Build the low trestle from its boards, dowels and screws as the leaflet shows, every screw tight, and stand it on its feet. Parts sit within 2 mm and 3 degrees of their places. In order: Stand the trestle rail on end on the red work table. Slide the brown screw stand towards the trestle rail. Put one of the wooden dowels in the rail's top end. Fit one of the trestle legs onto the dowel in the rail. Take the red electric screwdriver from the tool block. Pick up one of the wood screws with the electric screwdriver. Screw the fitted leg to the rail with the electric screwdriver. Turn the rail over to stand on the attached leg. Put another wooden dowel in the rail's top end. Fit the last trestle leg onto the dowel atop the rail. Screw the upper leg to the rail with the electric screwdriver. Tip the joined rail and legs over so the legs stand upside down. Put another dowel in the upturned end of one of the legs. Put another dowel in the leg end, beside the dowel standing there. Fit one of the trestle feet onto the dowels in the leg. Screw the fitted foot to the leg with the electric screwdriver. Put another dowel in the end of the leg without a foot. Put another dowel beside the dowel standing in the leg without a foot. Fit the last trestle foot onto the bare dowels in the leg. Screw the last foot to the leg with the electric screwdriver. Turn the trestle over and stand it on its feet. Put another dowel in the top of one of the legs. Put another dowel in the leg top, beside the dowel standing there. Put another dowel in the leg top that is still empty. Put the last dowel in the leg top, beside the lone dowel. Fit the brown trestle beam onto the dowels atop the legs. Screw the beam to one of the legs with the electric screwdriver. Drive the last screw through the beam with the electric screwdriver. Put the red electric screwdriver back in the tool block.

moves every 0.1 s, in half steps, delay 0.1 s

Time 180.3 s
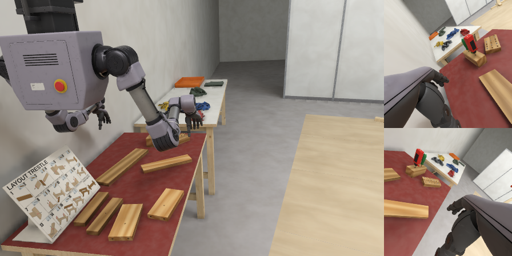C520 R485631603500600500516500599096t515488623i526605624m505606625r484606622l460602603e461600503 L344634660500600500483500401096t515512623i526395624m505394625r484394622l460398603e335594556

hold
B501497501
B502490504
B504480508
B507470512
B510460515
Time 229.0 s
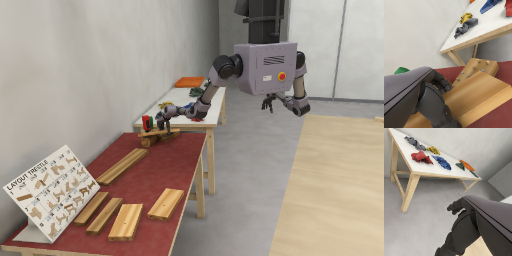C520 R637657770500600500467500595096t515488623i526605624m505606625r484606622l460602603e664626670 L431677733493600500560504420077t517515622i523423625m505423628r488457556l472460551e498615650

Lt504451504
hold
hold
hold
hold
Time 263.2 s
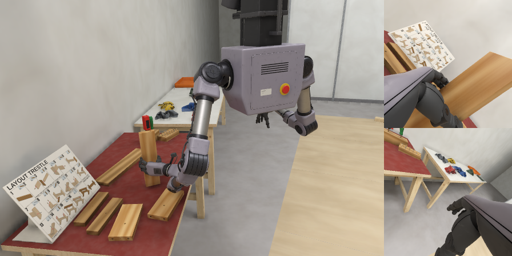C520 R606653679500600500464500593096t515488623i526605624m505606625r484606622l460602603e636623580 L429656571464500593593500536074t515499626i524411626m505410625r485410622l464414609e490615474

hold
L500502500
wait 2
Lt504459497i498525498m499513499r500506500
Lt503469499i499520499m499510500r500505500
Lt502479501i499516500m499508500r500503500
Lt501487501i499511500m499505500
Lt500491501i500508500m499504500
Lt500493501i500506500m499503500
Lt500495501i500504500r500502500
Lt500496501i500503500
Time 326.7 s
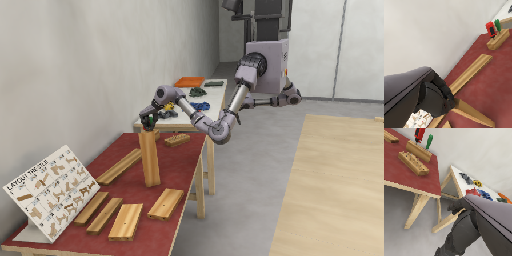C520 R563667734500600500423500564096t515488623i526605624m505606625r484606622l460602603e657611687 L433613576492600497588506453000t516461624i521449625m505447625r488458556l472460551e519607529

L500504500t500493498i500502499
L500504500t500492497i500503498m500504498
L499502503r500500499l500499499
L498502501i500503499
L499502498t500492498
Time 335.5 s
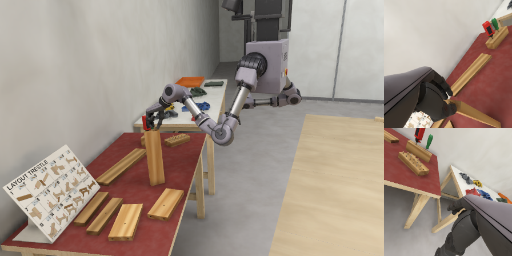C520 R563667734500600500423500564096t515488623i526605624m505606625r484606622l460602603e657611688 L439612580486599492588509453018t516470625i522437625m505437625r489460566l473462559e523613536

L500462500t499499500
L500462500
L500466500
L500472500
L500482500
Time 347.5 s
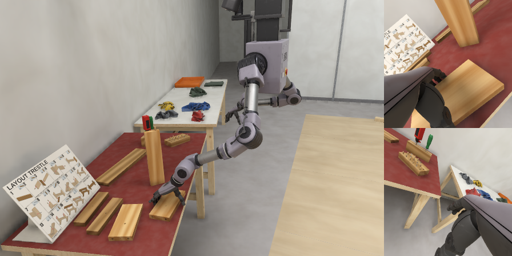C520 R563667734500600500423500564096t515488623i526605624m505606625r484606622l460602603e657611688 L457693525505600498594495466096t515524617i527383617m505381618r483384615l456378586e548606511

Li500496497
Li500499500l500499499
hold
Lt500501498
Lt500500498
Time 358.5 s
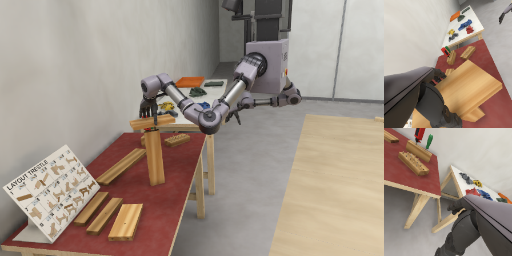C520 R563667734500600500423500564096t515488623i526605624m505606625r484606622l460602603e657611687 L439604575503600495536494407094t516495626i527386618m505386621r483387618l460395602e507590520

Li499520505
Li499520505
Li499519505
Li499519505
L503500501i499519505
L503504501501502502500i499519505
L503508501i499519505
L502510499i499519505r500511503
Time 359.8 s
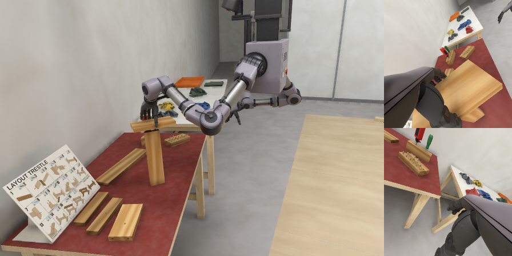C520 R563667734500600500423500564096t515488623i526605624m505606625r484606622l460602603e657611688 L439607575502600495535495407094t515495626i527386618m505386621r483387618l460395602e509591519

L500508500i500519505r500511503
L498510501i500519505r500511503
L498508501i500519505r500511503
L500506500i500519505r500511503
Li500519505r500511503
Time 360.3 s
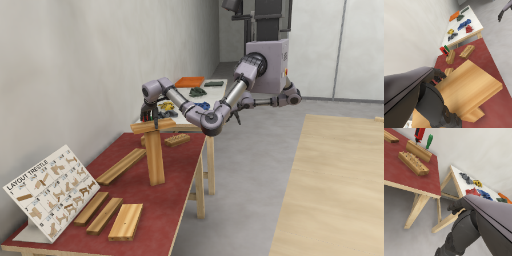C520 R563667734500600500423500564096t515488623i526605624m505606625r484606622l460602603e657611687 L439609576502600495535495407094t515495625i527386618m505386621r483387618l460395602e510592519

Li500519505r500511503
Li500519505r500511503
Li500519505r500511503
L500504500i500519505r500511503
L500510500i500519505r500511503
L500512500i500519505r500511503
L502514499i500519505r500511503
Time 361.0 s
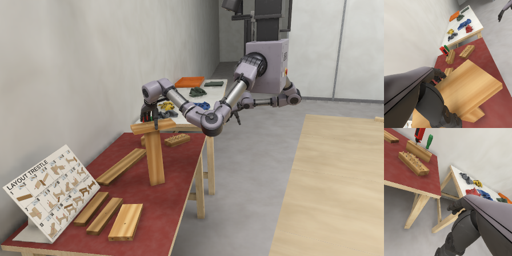C520 R563667734500600500423500564096t515488623i526605624m505606625r484606622l460602603e657611687 L439610576502600495535495407094t515495625i527386618m505386621r483387618l460395602e510592519

L502516499i500519505r500511503
L502518499i500519505r500511503
L502520499i500519505r500511503
L502522499i500518506r500511503
Li500518506r500511503
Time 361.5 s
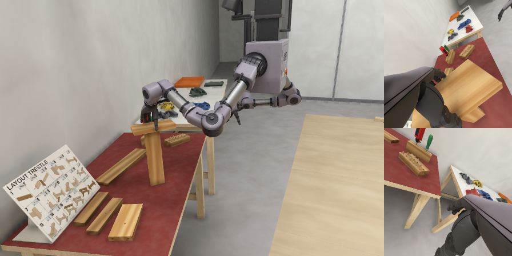C520 R562667734500600500423500564096t515488623i526605624m505606625r484606622l460602603e657611687 L439611576501600496535496406094t515495625i527386618m505386621r483388618l460395602e511593519

Lt503453491i499522506m500515503r500507502
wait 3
L501512497
L501508497
L502506499t502465496i499517505m500512502r500505502
L502506499t500488500i500505502m500504501r500502501l500499500
Lt500501500i500499500m500499500r500499500
L502504499r500499499
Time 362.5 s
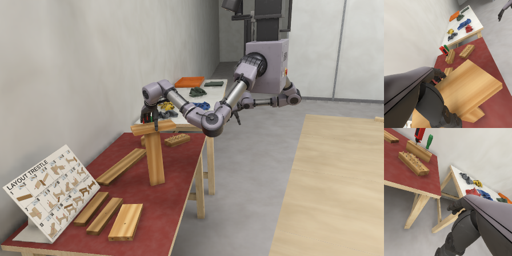C520 R563667734500600500423500564096t515488623i526605624m505606625r484606622l460602603e657611688 L439611576502600496535495407095t515495625i527385618m505386621r483387618l460395601e511593519

Li500499499m500499499r500499499l500499499
Lt500499500m500499499r500499499l500498499
Lt501501499i500497497m500497497r500497498l499497498
Lt501500499i501492494m500494496r499494496l499495496
Li501488491m500491493r499492494l499495496
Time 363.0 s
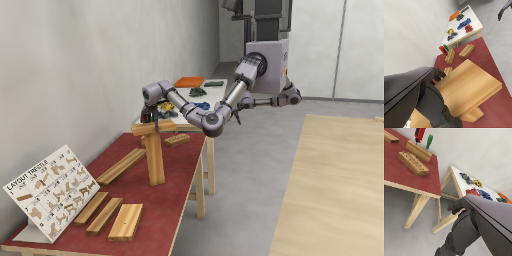C520 R563667734500600500423500564096t515488623i526605624m505606625r484606622l460602603e657611688 L439612575502600495535495407096t515498625i527382615m505383619r483383616l459392600e511593519

Lt500503499i501488490m500490491r499492493l498492493
Lt499508500m500489491r499492493
Lt499512500m500492493r499492492l498491491
Lt500516497r499493493l497489488
Lt500518493
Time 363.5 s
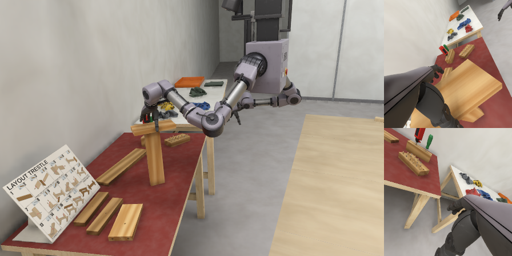C520 R563667734500600500423500564096t515488623i526605624m505606625r484606622l460602603e657611688 L439612576502600495535495407096t515509624i529368604m505368607r481370605l457385593e511593519

Lt500519491
Lt500515489l499496495
Ll499497495
hold
hold
L500498500
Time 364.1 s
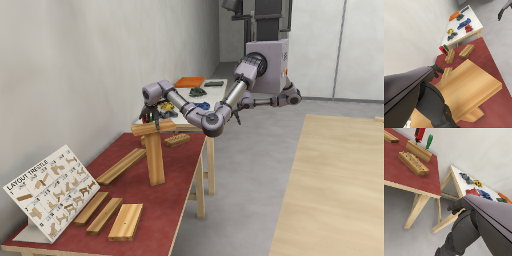C520 R563667734500600500423500564096t515488623i526605624m505606625r484606622l460602603e657611688 L439612575502600495535495407096t515531611i529368604m505367606r481367601l455377584e511593519

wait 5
Ll500499498
Ll500499499
Ll500500499
Ll500500501
hold
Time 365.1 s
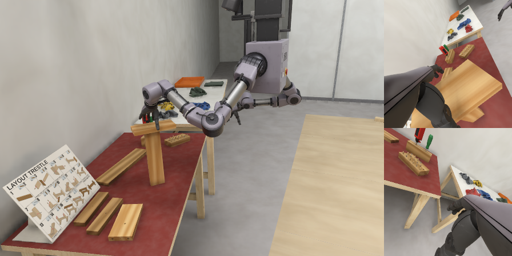C520 R563667734500600500423500564096t515488623i526605624m505606625r484606622l460602603e657611688 L439612575502600495535495407096t515531611i529368604m505367606r481367601l455377584e511593519

Ll500502502
Ll500502503
Lr500500501
Lr500501502l500502502
Lm500501501r500502502
Lm500502502r500503502
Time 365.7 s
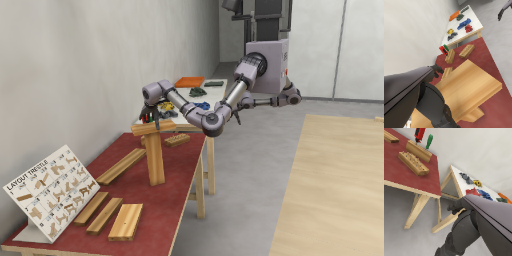C520 R563667734500600500423500564096t515488623i526605624m505606625r484606622l460602603e657611687 L439612575502600495535495407096t515531611i529368604m505367606r481368603l456380589e511593519

Lm500503502r500503502
Lm500503503r500503503l500500501
Rt500502501i500498501m500498500r500498500l500499501 L500496500m500503503
Rt500505501i499495501m500494500r500495500l501496502 L500478500i500500501m500503503r500502503
Rt500508501i499492501m500491500r501492500l501494503 L500458500i500501501r500503502
Rt500510501i499491500m500490500r501490500l501493503 L498444501i500502502m500502502r500502502
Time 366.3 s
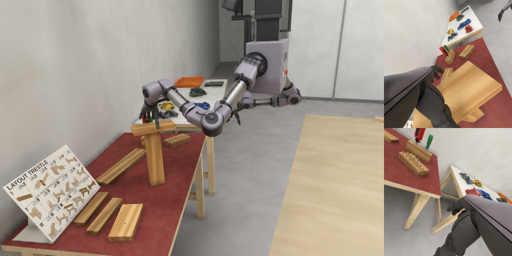C520 R563667734500600500423500564095t515492624i525601626m505602625r484602622l461599605e657611687 L439609576502600495535495407096t515531611i529368605m505372611r482373607l456381589e510592519

Rt500506500i499491500m500490500r501490500l501494503 L499442498i500503502
Rt500505500i500496500m500495500r500495500l501494502 L500452500i500503503m500501501
Rt500504500i500497500m500496500r500497500 L500468500i500503503
Rt500507501i500497500r500498500 Li500503503
Rt500520500i499489500m500494500 L500496500
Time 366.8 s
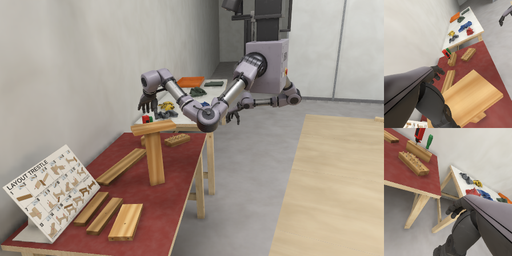C520 R563667734500600500423500564074t515502625i525591626m505591625r485592622l463590608e657611687 L439597576502600495535495407096t515531611i528372609m505374612r482374609l456381589e506587519

Rt500501500i500499500m500499500 Li500502502
Rt500495499i500503500m500501500l500498501
Rt500490499 Li500501501
B500500502
Rl500501500 B503498512
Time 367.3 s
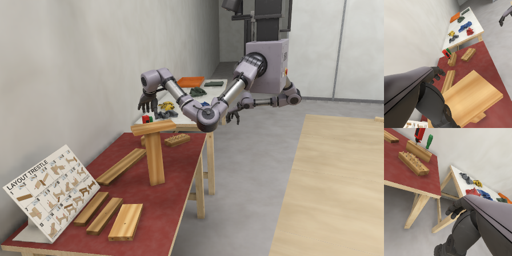C520 R563667734500600500423500564071t515504624i524590626m505590625r485590622l463588609e657611687 L439597575502600495535495407096t515531611i528375611m505374612r482374609l456381589e506587519

B508495528
B514492546
B518490559
B519490564
B518490562
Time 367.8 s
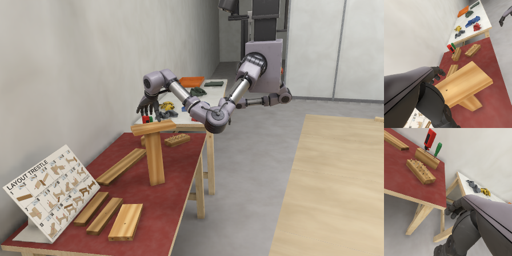C520 R542667734500600501415500553071t515503624i524590626m505590625r485590622l463590609e645611699 L442597560502600496548495412096t515531611i528375611m505374612r482374609l456381589e514587514

B515492551
B511494536
B505497518
B503497513
B505495523
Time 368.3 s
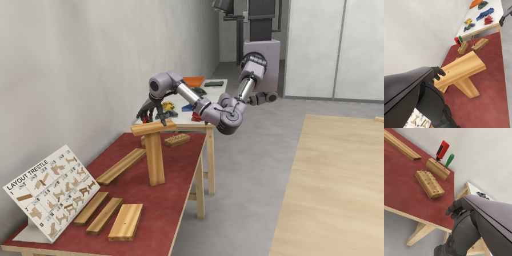C520 R522667732500600501409500541071t515503624i524590626m505590625r485590622l463590609e626611712 L447597545503600496560495420096t515531611i528375611m505374612r482374609l456381589e527587508

B509490542
B513487556
B515485564
B516485564
B514486556
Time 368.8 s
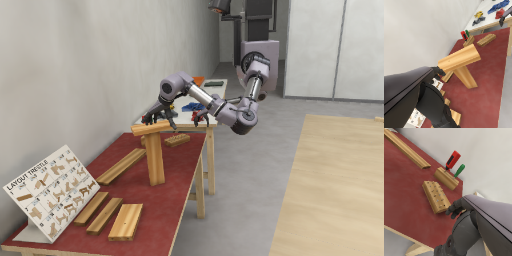C520 R500667726500600501403500524072t515503624i524590626m505590625r485590622l463590609e608611723 L458597529504600497573495431096t515531611i528375611m505374612r482374609l456381589e541587507

B510490542
B505495522
hold
hold
hold
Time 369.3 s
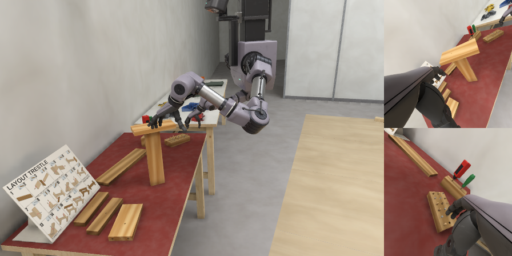C520 R487667720500600500401500514072t515503624i524590626m505590625r485590622l463590609e591611730 L466597520504600497579495439096t515531611i528375611m505374612r482374609l456381589e553587507

hold
hold
R481490494501494502500
R459478487501486504500
R431464480500478506500
R417456477500472506500
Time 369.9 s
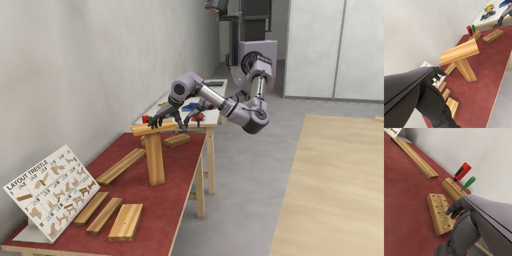C520 R483665719498600501401498510072t515503624i524590626m505590625r485590622l463590609e589613730 L466597520504600497579495439096t515531611i528375611m505374612r482374609l456381589e552587507

R408450476500468506500
R406448474500468506500
R403446473500470506500
R404446475501470504500
R402446476501470504500
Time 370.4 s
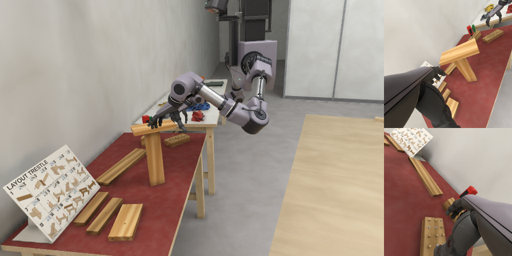C520 R460653713493600500402493483072t515503624i524590626m505590625r485590622l463590609e567618730 L466597520504600497579495439096t515531611i528375611m505374612r482374609l456381589e552587507

R403448479501470504500
R403450484501472502500
R398450488500472500500
R396452495499472498500
R397458503501472497500
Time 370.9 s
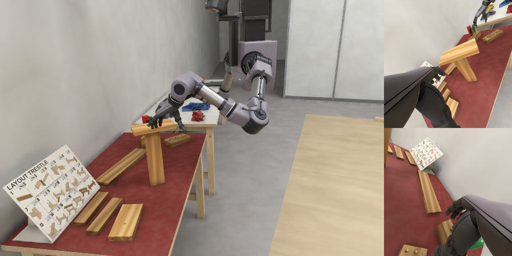C520 R434639708492600499410492458072t515503624i524590626m505590625r485590622l463590609e536618724 L466597520504600497579495439096t515531611i528375611m505374612r482374609l456381589e552587507

R398470518502474495500
R397480533502478493500
R411490543504482492500
R429498545504484494500
R453504534503490497500
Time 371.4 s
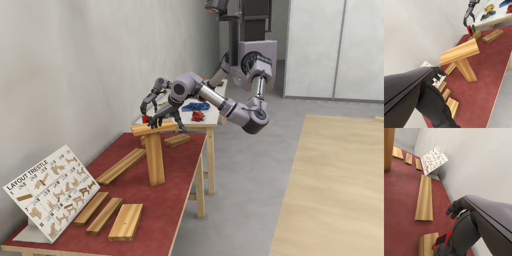C520 R409632713498600499421497439072t515503624i524590626m505590625r485590622l463590609e505604718 L466597520504600497579495439096t515531611i528375611m505374612r482374609l456381589e552587507

R472504523501494497500
R488504513
hold
hold
hold
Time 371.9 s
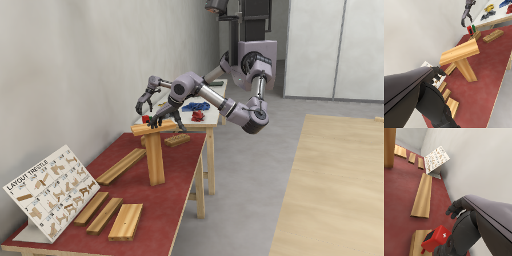C520 R401633719500600499425500434072t515503624i524590626m505590625r485590622l463590609e495594717 L466597520504600497579495439096t515531611i528375611m505374612r482374609l456381589e552587507

hold
R499520503502500499500
R498544505
R499570503
R498584501
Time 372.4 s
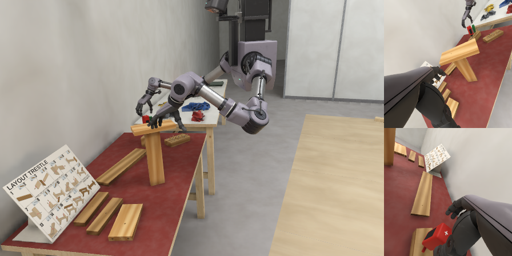C520 R401637719500600500425500434072t515503624i524590626m505590625r485590622l463590609e495594716 L466597520504600497579495439096t515531611i528375611m505374612r482374609l456381589e552587507

R500586500
R500570500
R500548500
R500528500
R500512500
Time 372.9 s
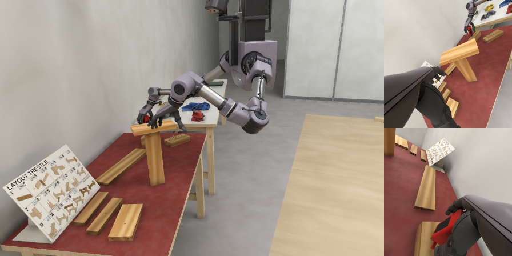C520 R401656719501600500425500434072t515503624i524590626m505590625r485590622l463590609e493593713 L466597520504600497579495439096t515531611i528375611m505374612r482374609l456381589e552587507

hold
hold
Rt500503500i500499500m500498500r500498500l500499500
Rt500506500i500496500m500495500r500495500l501495501
Rt500506500m500495500l501494500
Rt500506500i500496500m500495500r500495500l501495500
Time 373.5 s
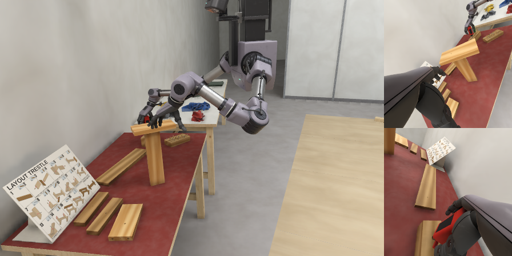C520 R401657719500600500425500434067t515506624i524589626m505588625r486588622l463587609e492593712 L466597520504600497579495439096t515531611i528375611m505374612r482374609l456381589e552587507

Rt500505500i500496500m500495500r500495500l501496500
Rt500505500i500496500m500495500r500495500l501495500
Rt500504500i500496500m500495500r500495500
Rt500504500i500495500m500495500r500495500l501496500
Rt500504500i500495500m500495500r500495500l501495500
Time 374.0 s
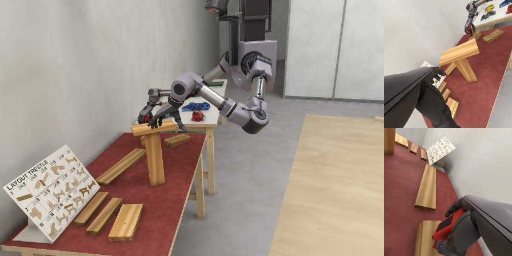C520 R401657719500600500425500434052t515514624i524582626m505580625r486580622l465579609e492593712 L466597520504600497579495439096t515531611i528375611m505374612r482374609l456381589e552587507

Rt500504500i500495500m500495500r500495500
Rt500504500i500495500m500495500r500495500l501496500
Rt500503500i499494500m500499500r500495500l501495500
Rt500504500i499494500m500501500r500495500
R501502502t500507499i500495499m500497499r500499500l501497500
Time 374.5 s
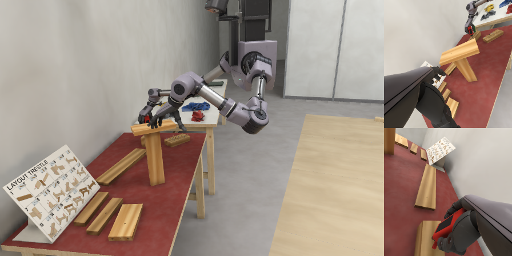C520 R401657719500600500425500434040t515519624i523575626m505574626r487573622l467572609e492593712 L466597520504600497579495439096t515531611i528375611m505374612r482374609l456381589e552587507

Rt502525494i499487497m500491498r500496499
Rt504541484i498478493m500487496r500493498
R501500502t505545480i498475492m500487496
Rt505546479i498473491m500485495l500499500
Rr501493498l500498500
Ri498472491m500484495
hold
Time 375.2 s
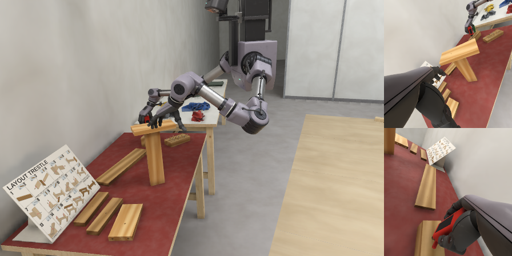C520 R401657719500600500425500434035t516523624i523573625m505573625r487572622l468567609e492593712 L466597520504600497579495439096t515531611i528375611m505374612r482374609l456381589e552587507

R501496502
R501480502
R499454503
R495424504
R497406503
R506400500500504500500
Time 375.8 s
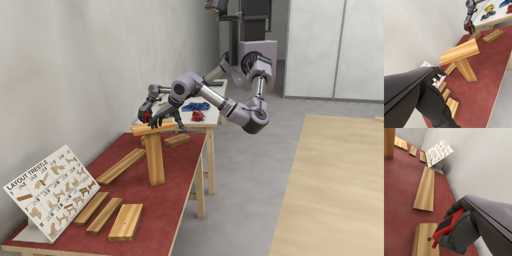C520 R401647720500600500425500434035t515522624i523573625m505573625r487572622l468567609e494594714 L466597520504600497579495439096t515531611i528375611m505374612r482374609l456381589e552587507

R519408500500512500500
R545454495502522499500
R567496486502530499500
R583524483500536500500
R581524484501538502500
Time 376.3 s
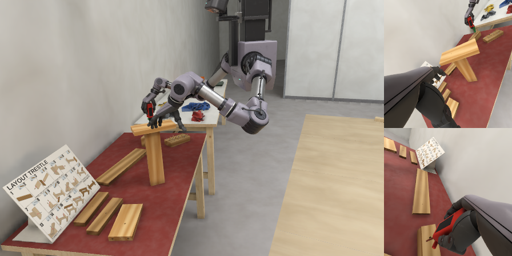C520 R412634718500600502414501449035t515522624i523573625m505573625r487572622l468567609e506604719 L466597520504600497579495439096t515531611i528375611m505374612r482374609l456381589e552587507

R577522485503536501500
R575520484502534499500
R570520483500532500500
R557518488500526500500
R540512492502518499500
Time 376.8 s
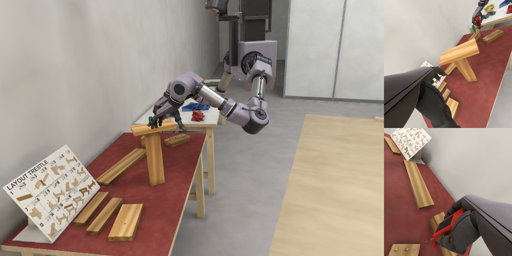C520 R431640714499600503403500478035t515522624i523573625m505573625r487572622l468567609e529618721 L466597520504600497579495439096t515531611i528375611m505374612r482374609l456381589e552587507

R524506496502512499500
R512500498
hold
hold
hold
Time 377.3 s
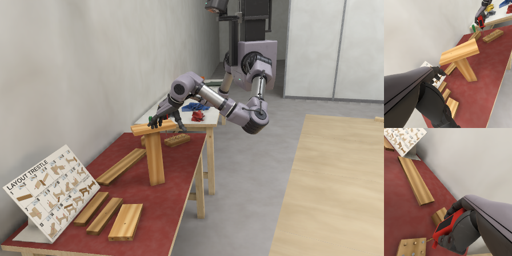C520 R437641713500600504401500485035t515522624i523573625m505573625r487572622l468567609e536621719 L466597520504600497579495439096t515531611i528375611m505374612r482374609l456381589e552587507

R498498501
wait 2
R497506499499500498500
R497516499
R499520498
R500518500
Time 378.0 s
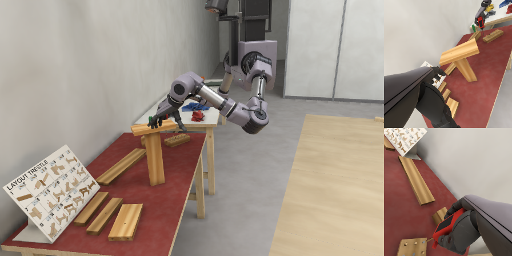C520 R436643713501600503401501485035t515522624i523573625m505573625r487572622l468567609e536621718 L466597520504600497579495439096t515531611i528375611m505374612r482374609l456381589e552587507

R500514500
R498510501
R500510500
R500510500
R500510500
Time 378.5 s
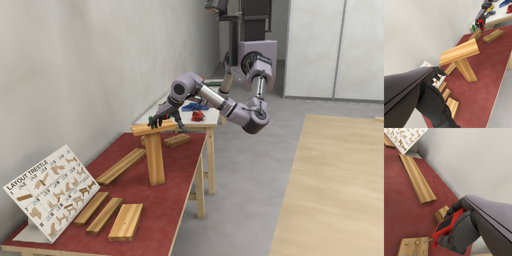C520 R436647713501600503401501485035t515522624i523573625m505573625r487572622l468567609e537622717 L466597520504600497579495439096t515531611i528375611m505374612r482374609l456381589e552587507

R500510500
R502512499
R502514499
hold
hold
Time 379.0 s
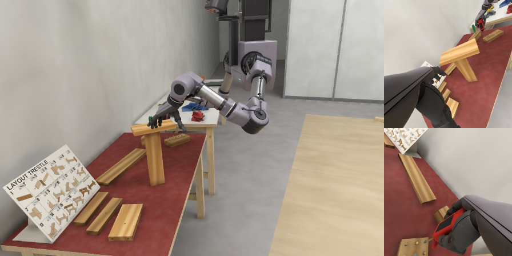C520 R435648713501600503401501485035t515523624i523573625m505573625r487572622l468567609e537622716 L466597520504600497579495439096t515531611i528375611m505374612r482374609l456381589e552587507

R504510501
hold
R504504501
R504496499
R502486499
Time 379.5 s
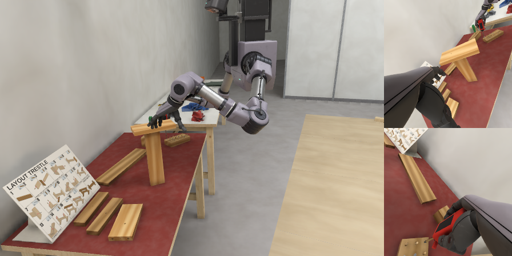C520 R436648713501600503401501485035t515523624i523573625m505573625r487572622l468567609e537622717 L466597520504600497579495439096t515531611i528375611m505374612r482374609l456381589e552587507

R500474500
R498460501
R499456503
R498454501
R500458500
